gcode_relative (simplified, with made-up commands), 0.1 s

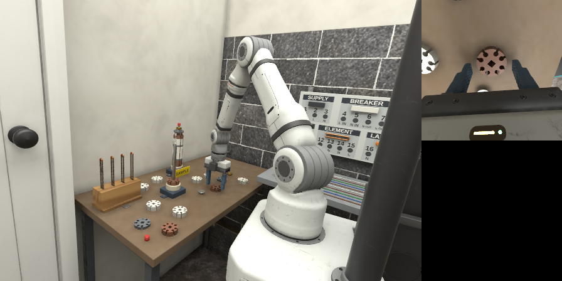R 413 -285 29, 0 1 -100, -99 12 0, 68. Base. Camera 42 585 450, 42 -88 -23, -89 -45 9

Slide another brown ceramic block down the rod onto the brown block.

G91 G1 X0.1 Y0.3 Z-3.0
